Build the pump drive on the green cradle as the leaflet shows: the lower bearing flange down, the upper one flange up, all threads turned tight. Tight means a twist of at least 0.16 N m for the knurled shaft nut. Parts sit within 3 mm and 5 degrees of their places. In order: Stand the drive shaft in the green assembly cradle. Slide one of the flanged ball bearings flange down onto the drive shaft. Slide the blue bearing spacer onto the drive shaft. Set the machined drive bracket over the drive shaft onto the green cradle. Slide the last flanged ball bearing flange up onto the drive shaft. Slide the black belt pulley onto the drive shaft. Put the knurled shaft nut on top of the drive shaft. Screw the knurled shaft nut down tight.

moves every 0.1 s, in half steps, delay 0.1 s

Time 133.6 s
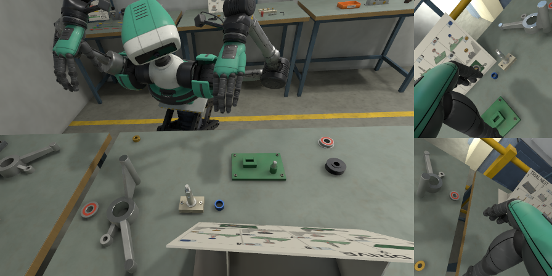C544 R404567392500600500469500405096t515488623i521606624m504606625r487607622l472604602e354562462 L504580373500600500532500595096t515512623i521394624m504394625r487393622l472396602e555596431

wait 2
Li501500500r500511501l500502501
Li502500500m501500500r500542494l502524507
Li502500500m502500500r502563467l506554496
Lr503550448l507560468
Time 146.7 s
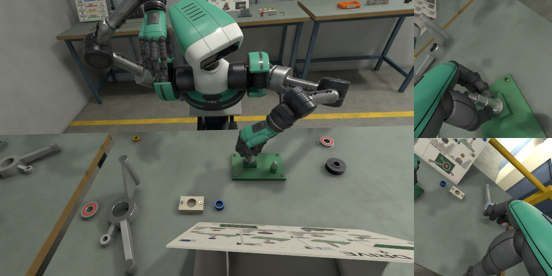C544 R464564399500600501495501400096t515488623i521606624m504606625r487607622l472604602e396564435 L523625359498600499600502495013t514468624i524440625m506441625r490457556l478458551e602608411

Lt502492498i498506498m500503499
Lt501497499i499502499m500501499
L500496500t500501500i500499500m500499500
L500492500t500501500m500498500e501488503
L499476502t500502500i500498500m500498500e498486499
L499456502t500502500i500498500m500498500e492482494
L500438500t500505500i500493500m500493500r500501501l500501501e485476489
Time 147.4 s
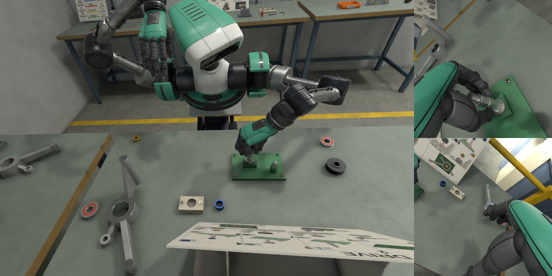C544 R464565399500600501495501400096t515488623i521606624m504606625r487607622l472604602e396564435 L523621359498600499600502495017t514471624i524438625m506439625r490457556l478458551e601605410

L500428500t501507500i500491500m500491500r500500503l501502503
L499434502t501505500i500493500r500501504l501502505
L500446500m500496500r500503504
L500470500r500502505
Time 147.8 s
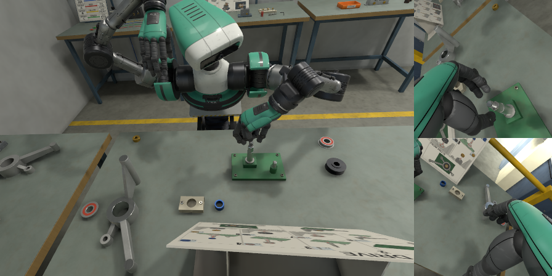C544 R464565399500600501495501400096t515488623i521606624m504606625r487607622l472604602e396564435 L523608359498600499600502495032t515477624i524430626m506430625r490459560l479461555e598600408

L500488500r500500504l500500502
Lr500499503
Lr500500502l500500502
L501500503t500503500i500497500m500497500r500500502
L513498505t500508500i500492500m500492500l500500502
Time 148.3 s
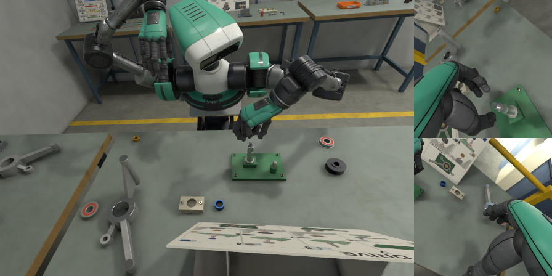C544 R464565399500600501495501400096t515488623i521606624m504606625r487607622l472604602e396564435 L523606359498600499600502495033t515477624i524429626m506429625r490459565l478461558e597599408

L530496511t500513500i500487500m500487500r500500501
L554500516t500513500i500488500m500487500
L573508522502498501500
L587518526e554516558
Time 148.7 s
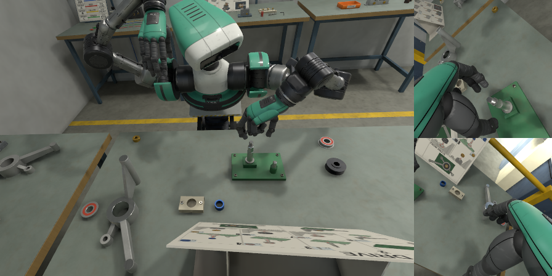C544 R464564399500600501495501400096t515488623i521606624m504606625r487607622l472604602e396564435 L530606362498600499600502495060t515490624i524416626m506415626r490459566l478461560e603602413

L593526526500496500500
L593530526
L592532528501498498500
L592532528
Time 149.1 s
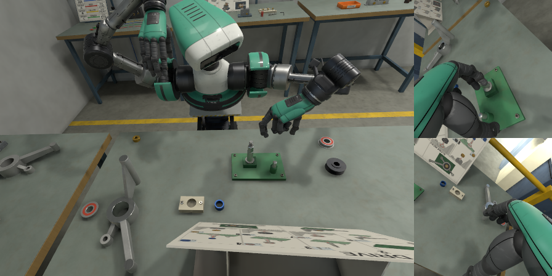C544 R464564399500600501495501400096t515488623i521606624m504606625r487607622l472604602e396564435 L549612367498600499600502498064t515493624i524414626m506413625r490459566l478461560e613606426

L592532528503498499500
L592532528503496499500
L590532528
L590532528501498498500
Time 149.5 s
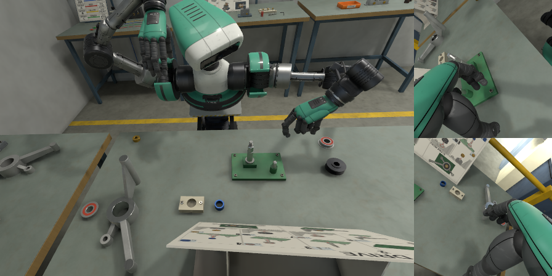C544 R464564399500600501495501400096t515488623i521606624m504606625r487607622l472604602e396564435 L569619373498600500600502500064t515493624i524414626m506413625r490459566l478461560e619609440

L590532528501498498500
L589532527
L582528526501498498500
L563522520
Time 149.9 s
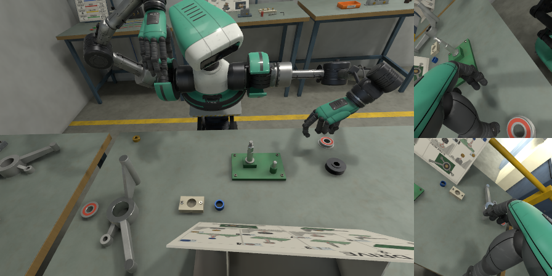C544 R464564399500600501495501400096t515488623i521606624m504606625r487607622l472604602e396564435 L587626378499600500600501501064t515493624i524414626m506413625r490459566l478461560e622611451

L540514513
L519506506
hold
L500500500
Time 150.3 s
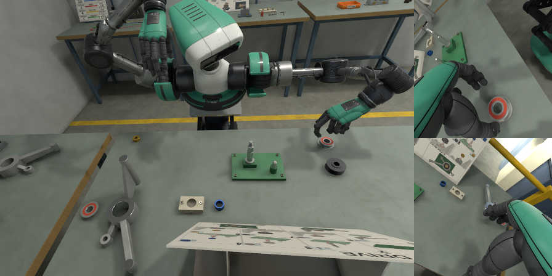C544 R464564399500600501495501400096t515488623i521606624m504606625r487607622l472604602e396564435 L595628380499600500600501501064t515493624i524414626m506413625r490459566l478461560e622611454

hold
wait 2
L500506500500498500500
L500514500
L501526498
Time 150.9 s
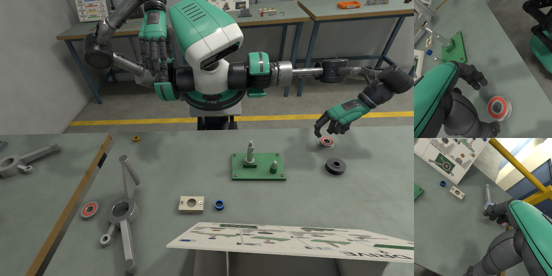C544 R464564399500600501495501400096t515488623i521606624m504606625r487607622l472604602e396564435 L595629380499600500600501502064t515493624i524414626m506413625r490459566l478461560e622611454

L501536498
L500540500
L500534500t500496500i500502500m500503500
L500524500t500490500i500508500m500508500
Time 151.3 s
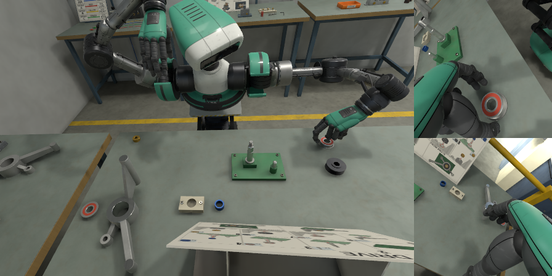C544 R464565399500600501495501400096t515488623i521606624m504606625r487607622l472604602e396564435 L595636380499600500600501502064t515493624i524414626m506413625r490459566l478461560e623611456

L502514501t500487500i500511500m500512500
L500506500t500488500i500512500m500512500
Lt500490500i500513500m500512500
Lt500502500i499501500m500503500
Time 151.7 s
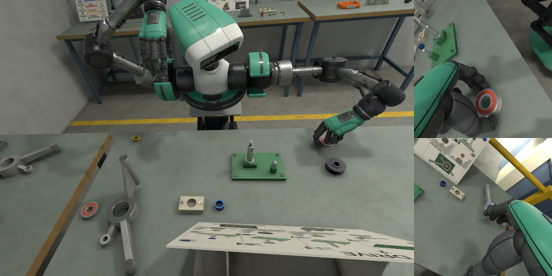C544 R464564399500600501495501400096t515488623i521606624m504606625r487607622l472604602e396564435 L595639380499600500600501502042t515482624i524425626m506425626r490459566l478461560e623611457

Lt501495499i499502499m500502499r500500499l501500499
Lt502488498i499503499m500503498r500500497l501500497
Lt502484497i499506499m500505498
Lr500500497l501500497
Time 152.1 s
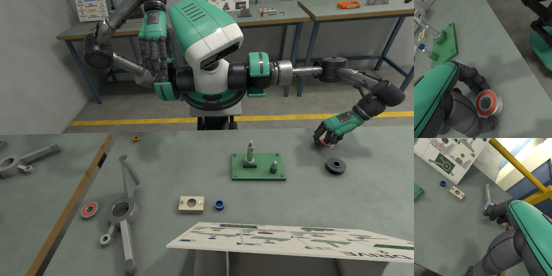C544 R464565399500600501495501400096t515488623i521606624m504606625r487607622l472604602e396564435 L595639380499600500600501502041t515482624i524426626m506426625r490459564l479461558e623611457

Lt501484497i499509498m500508498r500500497l501500498
Lt501485497r500500497l500500498
Lr500500497l500500498
Li499508499r500500497l500500498
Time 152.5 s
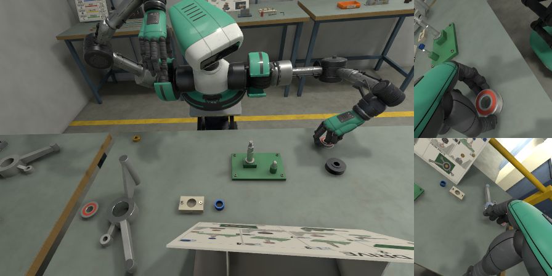C544 R464564399500600501495501400096t515488623i521606624m504606625r487607622l472604602e396564435 L595639380499600500600501502040t515481624i524427625m506426625r490460561l479461555e623611457

L500492500
L496484500498498499500t500485498r500499498l500499498
L480472496498492499500
L463462491500484500500
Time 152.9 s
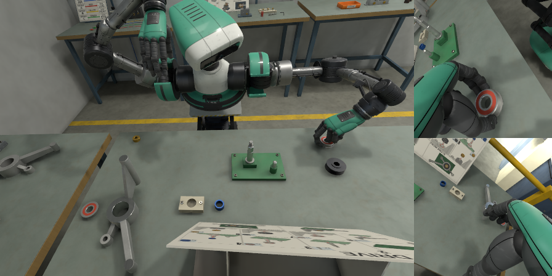C544 R464565399500600501495501400096t515488623i521606624m504606625r487607622l472604602e396564435 L594637380499600499600501504040t514481624i524427626m506426625r491459558l479460552e623611457

L440456483500476500500t502484497r499499499l500499499
L425456477500468500500
L413456474499464502500
L411456473499462502500r500499499l500499499
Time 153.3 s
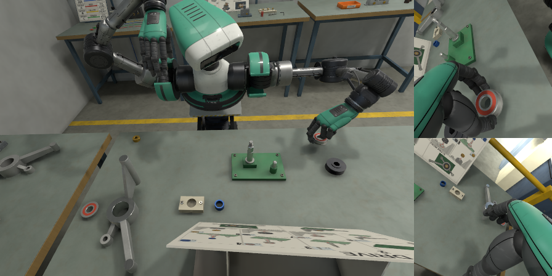C544 R464564399500600501495501400096t515488623i521606624m504606625r487607622l472604602e396564435 L581629376500600500598500522040t514481624i524427626m506426626r490458557l478459551e622611453

L409456474499462502500
L409456474499462502500
L409456474499462502500e490488448
L410454472499462502500e486480442
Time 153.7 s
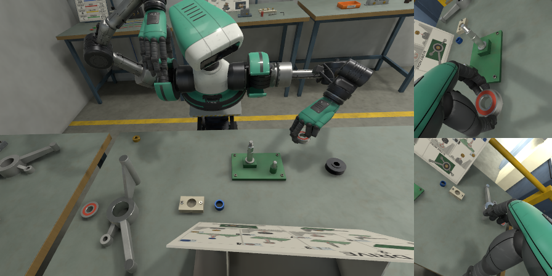C544 R464564399500600501495501400096t515488623i521606624m504606625r487607622l472604602e396564435 L562620371499600500588501547040t514481624i524427626m506426626r490457556l478458550e620610443

L411454475500462500500e478476434
L411458475500462500500e472476432
L410458472500462500500
L409460474497462501500
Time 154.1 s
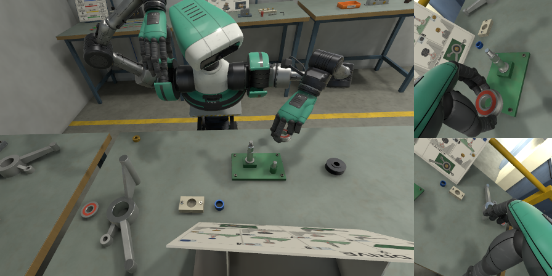C544 R464565399500600501495501400096t515488623i521606624m504606625r487607622l472604602e396564435 L544611365499600500572500569040t514481624i524427626m506426626r490457556l478458550e614604429

L412474476497462501500
L421488477497466501500
L440498483500474500500
L461502490500482500500
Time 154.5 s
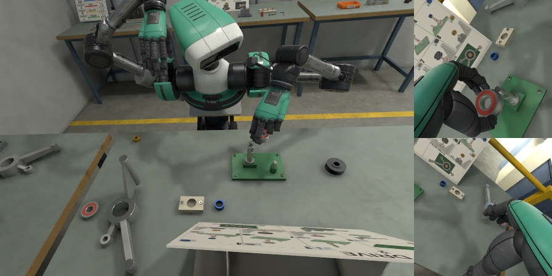C544 R464565399500600501495501400096t515488623i521606624m504606625r487607622l472604602e396564435 L527607360499600499553501585040t514481624i524427626m506426626r490457556l478458550e605599416

L483502495
L494500499
hold
hold
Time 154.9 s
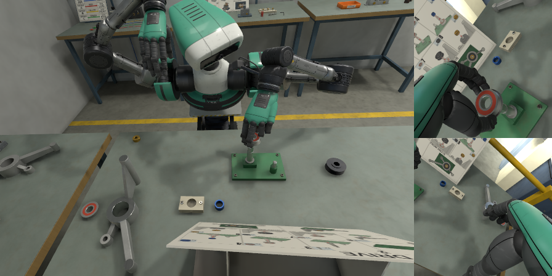C544 R464564399500600501495501400096t515488623i521606624m504606625r487607622l472604602e396564435 L523607359499600499548501588040t514481624i524427626m506426626r490457556l478458550e604598415

L499504502
L499512502
L501522503e508504508
L501528503e511504511
